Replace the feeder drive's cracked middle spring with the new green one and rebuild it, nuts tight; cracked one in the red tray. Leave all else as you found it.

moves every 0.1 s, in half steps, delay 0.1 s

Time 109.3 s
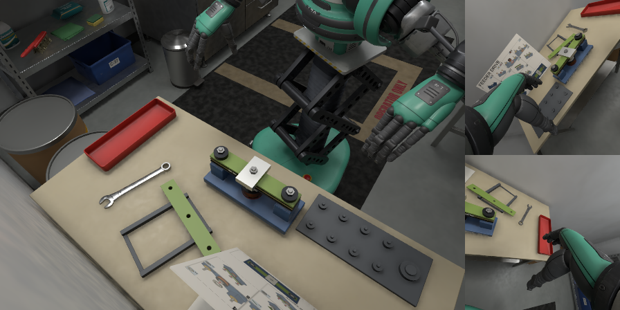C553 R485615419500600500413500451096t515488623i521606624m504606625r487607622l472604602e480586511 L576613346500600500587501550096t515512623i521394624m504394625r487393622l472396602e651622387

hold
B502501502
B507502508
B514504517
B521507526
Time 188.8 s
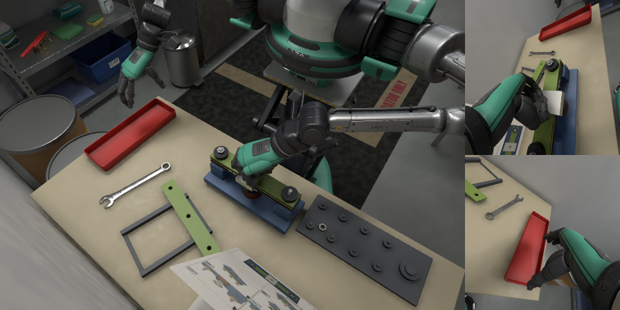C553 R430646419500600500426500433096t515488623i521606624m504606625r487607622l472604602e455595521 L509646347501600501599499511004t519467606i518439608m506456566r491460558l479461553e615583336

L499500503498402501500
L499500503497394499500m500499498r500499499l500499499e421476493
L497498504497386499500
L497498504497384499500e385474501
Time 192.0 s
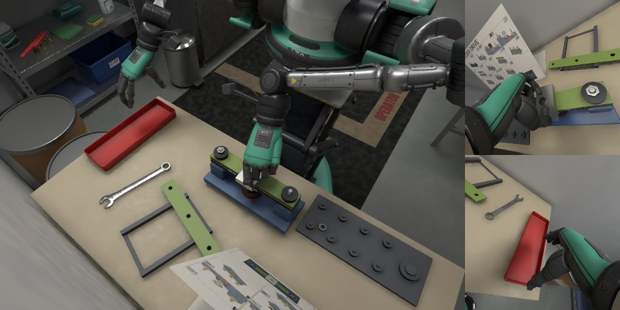C553 R430646419500600500426500433096t515488623i521606624m504606625r487607622l472604602e455595521 L509646347500600500551500586018t517477607i517431608m506457570r490459560l478460555e596569338

L497498499501614502500r500500504l500500503
L499500498503602501500r500500502l500500502e578524501
L499500498503588501500i500500499m500500501r500500502
L497500499503580501500r500500502
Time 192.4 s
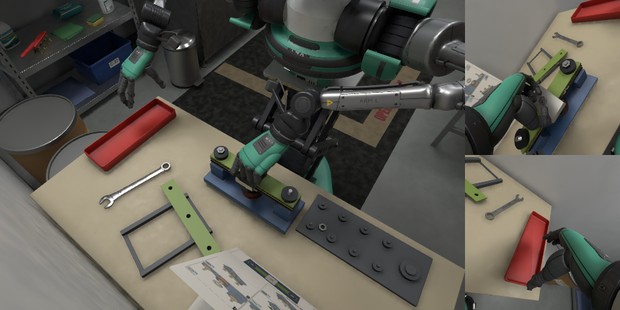C553 R430646419500600500426500433096t515488623i521606624m504606625r487607622l472604602e455595521 L509646348501600500596499529016t517475606i517431608m506457573r490459564l478460558e612573338

L497500499501578502500r500500502l501500501e518540491
L497498499501578502500r500501501e510562484
L497498499501580502500e496576482
L500500500501590502500l500501501e475584481
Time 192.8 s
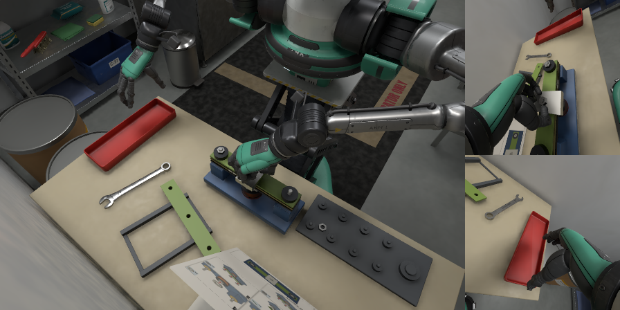C553 R430646419500600500426500433096t515488623i521606624m504606625r487607622l472604602e455595521 L508646347501600500597499474016t517475606i517431607m506457574r490460566l479460559e613584335

L498502501500602500500
L499502503500610500500
L497498504501614502500
L500500504500616500500e402514498
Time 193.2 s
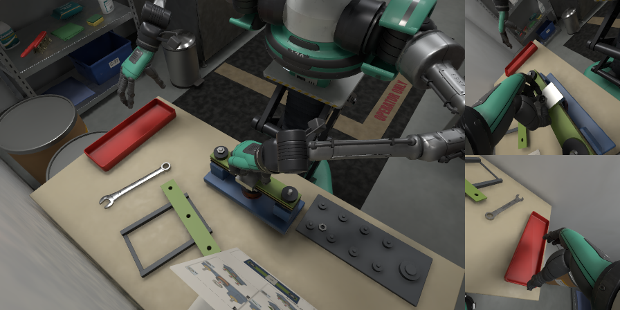C553 R430646419500600500426500433096t515488623i521606624m504606625r487607622l472604602e455595521 L508646348500600500552500414016t517475606i517431607m506457574r490460566l479461560e600595332

L500500504500618500500
L499498503500618500500e391490514
L501500502499612498500
L500500500497574499500e434486516
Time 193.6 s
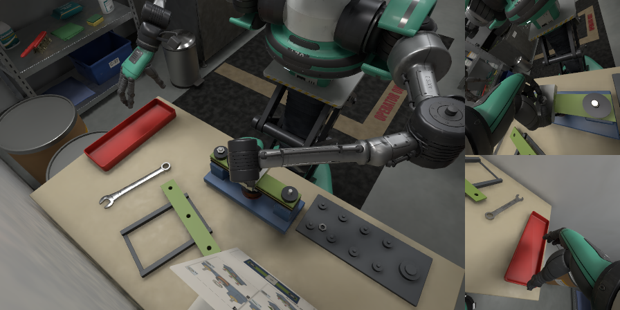C553 R430646419500600500426500433096t515488623i521606624m504606625r487607622l472604602e455595521 L508646348499600501481501402016t517475606i517431607m506457574r490460566l479461560e584596333

L500500500497530499500
L504498498497506499500
hold
Lt500498500i500502500
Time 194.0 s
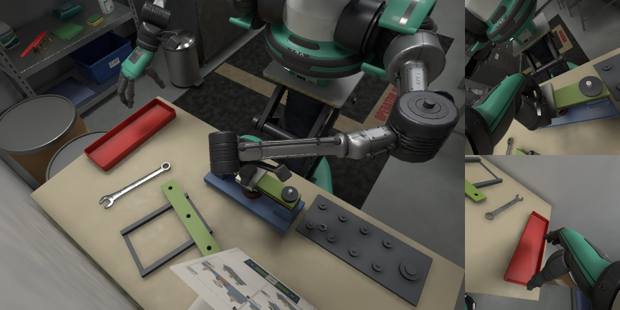C553 R430646419500600500426500433096t515488623i521606624m504606625r487607622l472604602e455595521 L509646348500600500459500409016t517475606i517431607m506457574r490460566l479461560e576594335

L500502500t501495500i501505500
L500502500496498497500
Li501505500
L502500499499496498500t500498500i500505500
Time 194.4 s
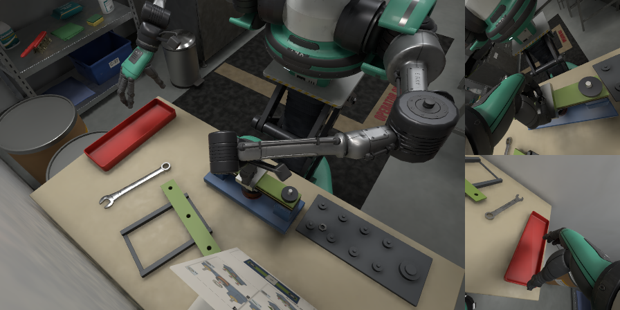C553 R430646419500600500426500433096t515488623i521606624m504606625r487607622l472604602e455595521 L509646348501600499460499409009t518471607i518436607m506457574r490460566l479461560e576594335

hold
Lt500498500
L500498500501498502500t500497500i500499500
L500500500500492500500t500497500
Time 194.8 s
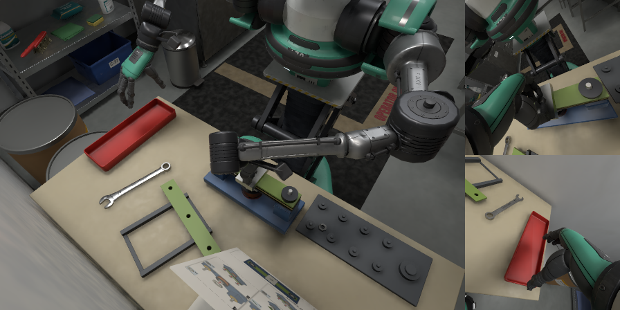C553 R430646419500600500426500433096t515488623i521606624m504606625r487607622l472604602e455595521 L509646348501600499461500408006t517469607i518438608m506457574r490460566l479461560e576594335

L502500499500456500500t500499499i500503499
L501500497500414500500t501495496i502509496m500500498r500499498l500499498e572500484
L501498497500390500500t501489494i502513494m500500497r500500497l501500497
L501498497498384501500t502488494i503514493m500500497l501499497e608492491
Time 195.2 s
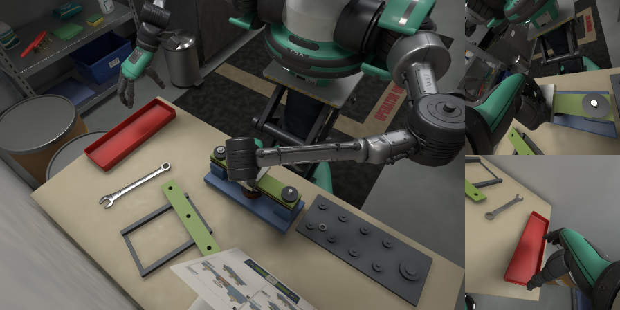C553 R430646419500600500426500433096t515488623i521606624m504606625r487607622l472604602e455595521 L509647348502600499501499400004t517467606i518439608m506457573r490460565l478461559e584594334

L500498496499382503500t502487494m500500497r500500497l501499497
L500498496499382503500i503513493m500500497r500500497e600480506
L501498497501388502500m500500497l500500498
L502498499501398502500m500500497r500500497l500500498e567462515
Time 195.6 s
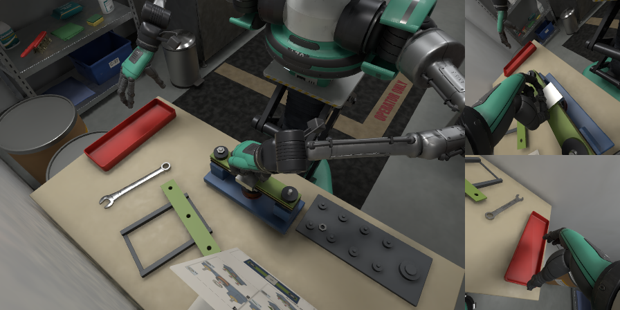C553 R430646419500600500426500433096t515488623i521606624m504606625r487607622l472604602e455595521 L509646347502600500581498441003t517466606i523440608m506457568r491460561l479460555e608591333

L502498499501404502500i498513493m500500497l500500498
L502496499499410503500
L503496501498416501500t504488494m500500497r499499498l500499498
L501498502500416500500
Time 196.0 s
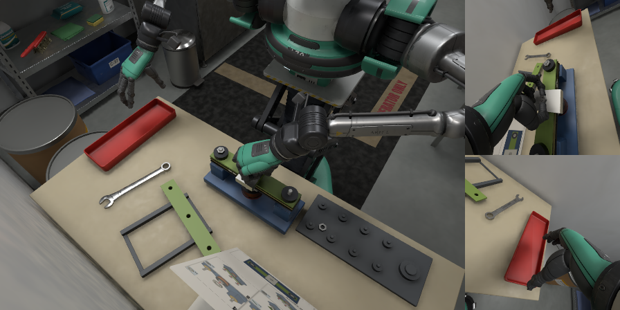C553 R430646419500600500426500433096t515488623i521606624m504606625r487607622l472604602e454594521 L509646347501600501600499502002t516466606i525441608m506457565r490460559l479460553e616583336

L501498502500410500500e480494496
L501496502500404500500t504487493i496513492m500499499r500499499l500499499
L501498502499394498500e431484490
L499496503497386499500
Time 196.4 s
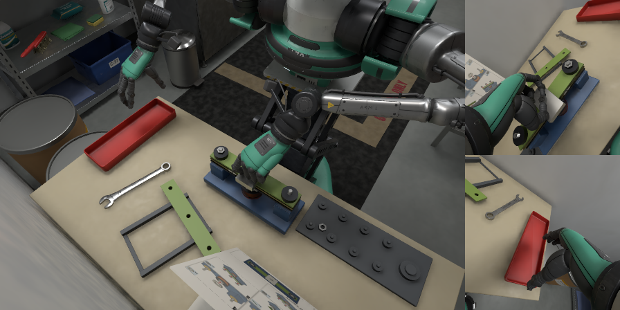C553 R430646419500600500426500433096t515488623i521606624m504606625r487607622l472604602e454595521 L510646347500600502582499557002t517466606i525441608m506456563r490459557l478458552e612582335

L498496501497384499500t505487493m500499500r500499499e387474500
L498496501497384499500
L498496501499382498500e383492514
L498498501499382498500e390492521
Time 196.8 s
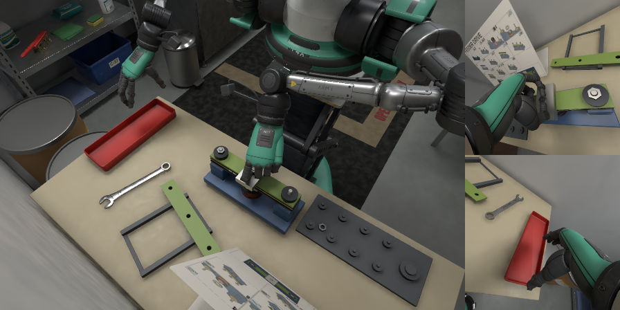C553 R430646419500600500426500433096t515488623i521606624m504606625r487607622l472604602e455595521 L510646348498600501504499600003t518467606i525442608m506455563r490458556l478458551e586578336

Re501498502 L498498501499382498500e398464537
L498498501501396497500e416448546
L499496498501438497500t506487493i497513491r500499499
L499496498501476497500
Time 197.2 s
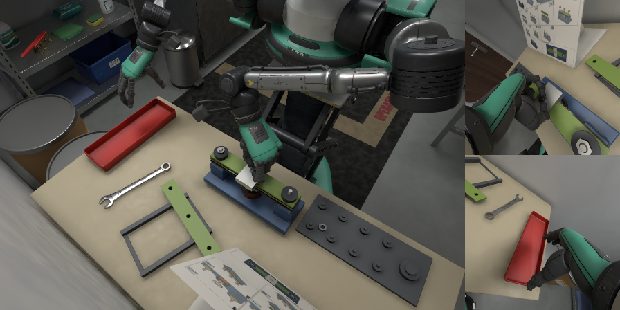C553 R430646419500600500426500433096t515488623i521606624m504606625r487607622l472604602e455595521 L510646349498600499440499580003t518467606i522441608m506455563r490458556l478458551e570571343

L501498497i498513492
Li502511494
L500500500500500500500
L499500498i498513492
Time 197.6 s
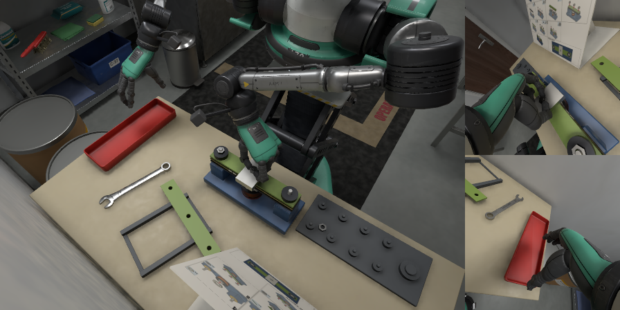C553 R430646419500600500426500433096t515488623i521606624m504606625r487607622l472604602e455595521 L510646349498600499439500579004t523467606i519441608m506455563r490457556l478458551e570571343

Lt500487494i502511494
hold
L500500500500500500500
hold
hold
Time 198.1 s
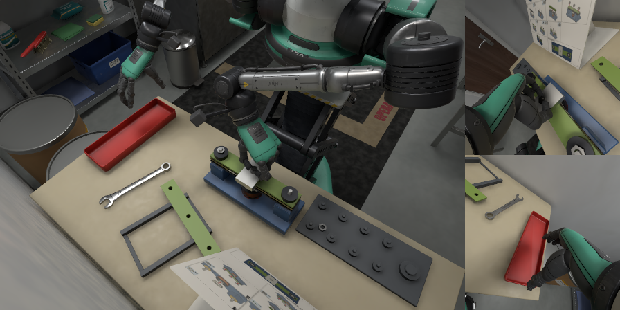C553 R430646419500600500426500433096t515488623i521606624m504606625r487607622l472604602e455595521 L510646349498600499439500579004t523467606i519441608m506455563r490457556l478458551e570571343

hold
L499498498502502499500t499489495i502510495
L499498498502506499500t499495498i500504498e499486507
L499498498502506499500t500501500i499500500e500480509
L499498498500514500500i500499500e502482508
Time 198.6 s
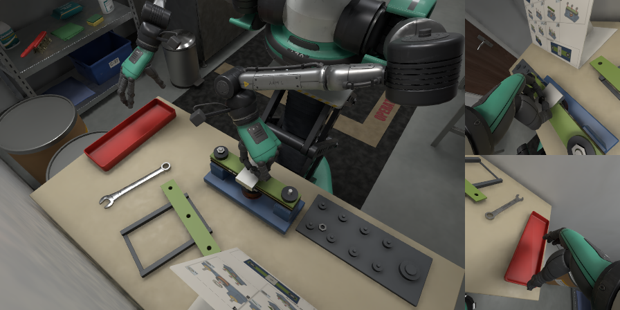C553 R430646419500600500426500433096t515488623i521606624m504606625r487607622l472604602e455595521 L510646349499600500441500581005t522468607i518440608m506455563r490457556l478458551e570569344

L501498497500550500500t501502500i501499500
L501500497502590499500t500502499i500498499
L500498496502610499500t500505501i499496499m500500501r500500501
L501498497500616500500t497508501i499492499m500501505r500501502l500500503
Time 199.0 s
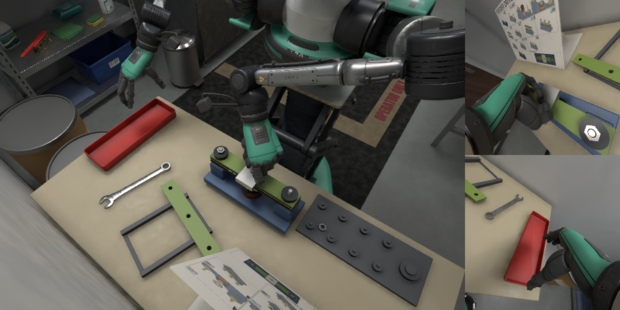C553 R430646419500600500426500433096t515488623i521606624m504606625r487607622l472604602e455595521 L510646348499600501491499600009t523471606i518438608m506455563r490457556l478458551e580567341

L501498497501616502500t495507501m500500506r500502506l501502505e612506480
L499500498501616502500t495502499i499496500m500500506r500501504l501503504
L499500498501614502500m500500506r500503504l501502504
L500500500501610502500m500501505r500502504l500500503e596532497
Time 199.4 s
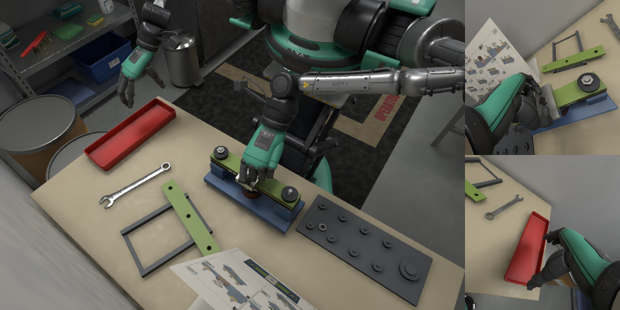C553 R430646419500600500426500433096t515488623i521606624m504606625r487607622l472604602e455595521 L509646347500600501567499574018t518476606i517431607m506456571r490459561l479461556e603571338

L499500498501600502500t499499500l500500503
L499500498503588501500
L497500499502582499500r500500502
L496498500501578502500r500499501l500500501
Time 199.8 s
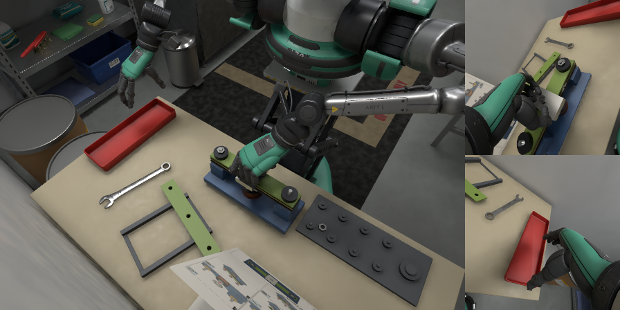C553 R430646419500600500426500433096t515488623i521606624m504606625r487607622l472604602e455595521 L509646348502600501599498516016t517475606i517431607m506457574r490461565l479461559e613575338

L495498498502578504500r500499501e507556486
L497500499501580502500e498580481
L500502500500588500500e475578481
L500500500500600500500
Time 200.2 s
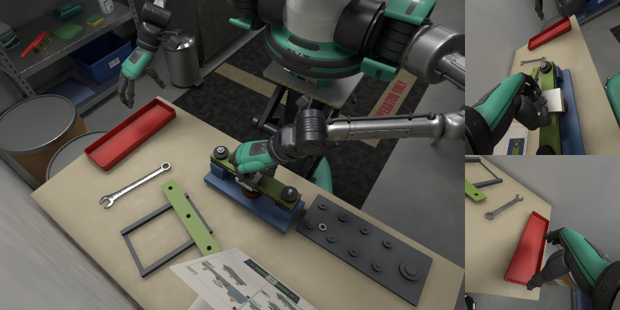C553 R430646419500600500426500433096t515488623i521606624m504606625r487607622l472604602e455595521 L509646347501600500591499459016t517475606i517431607m506457574r490460566l478461560e612589334

L499500503502610499500
L498502505502614499500
L498500505501616502500e396514496
L499500503501616502500
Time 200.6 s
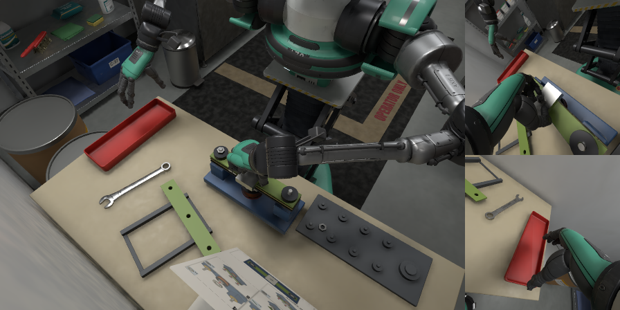C553 R430646419500600500426500433096t515488623i521606624m504606625r487607622l472604602e455595521 L509646348501600500534500406016t517475606i517431607m506457574r490460566l478460560e595595332

L501500502500616500500e393494513
L502500504497614499500
L501498502497580499500e433486516
hold
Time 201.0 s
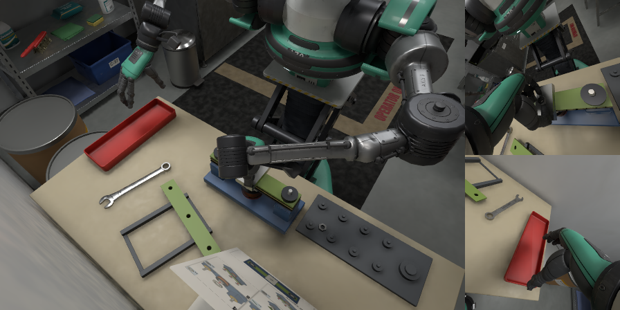C553 R430646419500600500426500433096t515488623i521606624m504606625r487607622l472604602e455595521 L509646349500600500462500408016t517475606i517431607m506457574r490460566l478460560e577594335

L501498497497508499500
hold
hold
L499500503499498498500t500499500i500501500
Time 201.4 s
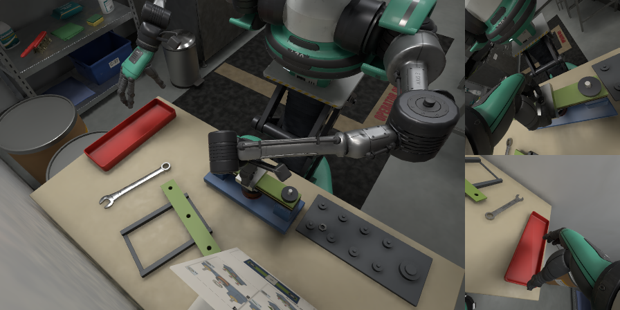C553 R430646419500600500426500433096t515488623i521606624m504606625r487607622l472604602e455595521 L509646348500600500458500409016t517475606i517431607m506457574r490460566l478460560e576593335

L499500503500496500500t500495500i500505500
hold
L500500500500496500500i500505500
Li500505500
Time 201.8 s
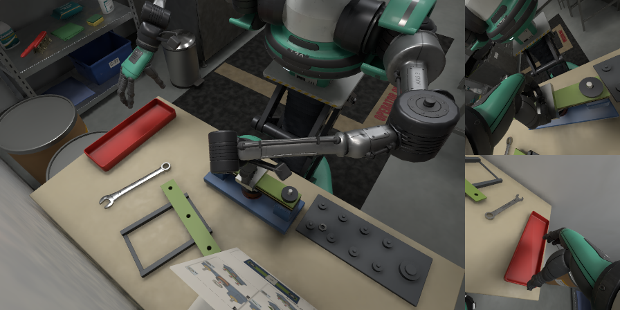C553 R430646419500600500426500433096t515488623i521606624m504606625r487607622l472604602e455595521 L509646349500600500460500408009t517471606i518436608m506457574r490460566l478460560e576593335

L500498500500496500500t500499500i500505500
Lt500498500i500505500
L502500499500490500500t500497500i500501500
L501500497500452500500t500499500
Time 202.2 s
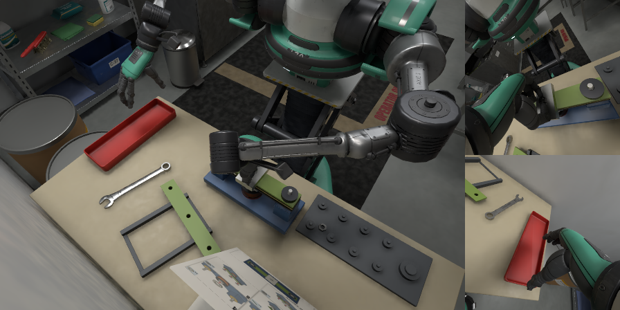C553 R430646419500600500426500433096t515488623i521606624m504606625r487607622l472604602e455595521 L508646349501600500463500407006t517469607i518439608m506457574r490460566l478460560e576593335

L501500497498410501500t501496497i501506497m500500499r500500499l500500499e576498484
L501500497500388500500t501491495i502511494m500500497r500500497l500500497
L501498497500382500500t502488493i503514492l501500497e607490492
L501498497501382502500m500500497r500500497
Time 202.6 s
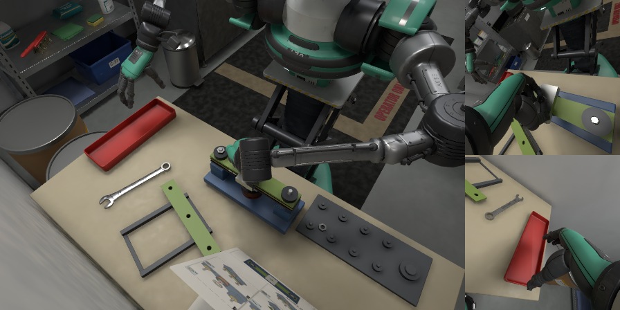C553 R430646419500600500426500433096t515488623i521606624m504606625r487607622l472604602e455595521 L508646348501600499524499403004t517467606i518440607m506457572r490460564l478460558e589593333

L501496497499384503500t502487494i503514493m500500497r500500497l501499498e598478507
L502496499501392502500m500500497l501500498
L502496499501398502500m500500497r500500497l500500498e565458516
L502496499501404502500m500500497r500500497l500500498
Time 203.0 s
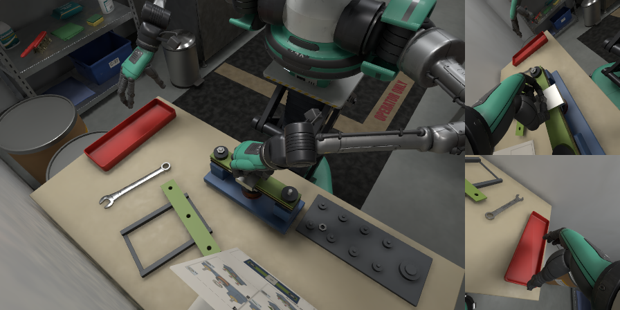C553 R430646419500600500426500433096t515488623i521606624m504606625r487607622l472604602e455595521 L509646348501600500587499450003t517467606i520441608m506456568r491460561l479460555e609590334

L503496501499412503500
L503498501498416501500m500500497r499499498l500499498
L501498502499414498500e494486501
L501498502500410500500
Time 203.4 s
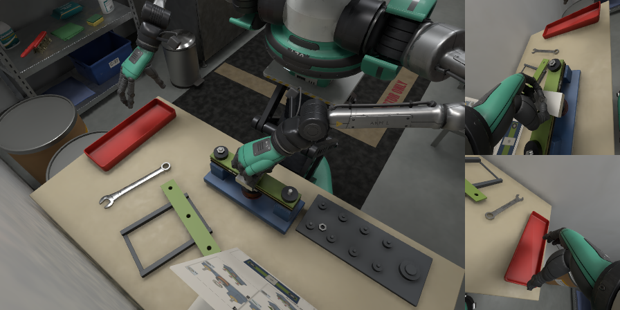C553 R430646419500600500426500433096t515488623i521606624m504606625r487607622l472604602e455595521 L509646347501600501599499512003t517467606i520441608m506456565r490460558l479459553e615582336

L501498502498404501500m500499498r500499499l500499498
L501498502498394501500e429476494
L499498503499386498500
L499498503499384498500r500499499e383470505
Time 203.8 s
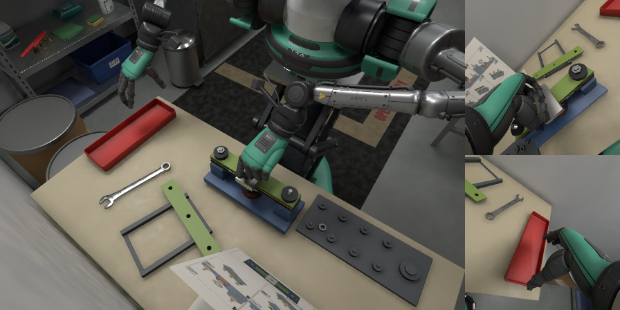C553 R430646419500600500426500433096t515488623i521606624m504606625r487607622l472604602e455595521 L510646348499600502559499581004t517467606i520441608m506455563r490459557l478458551e602578335

L499498503497382499500
L499498503496382497500
L499498503498384496500e394492524
L499498503501384497500e399462543
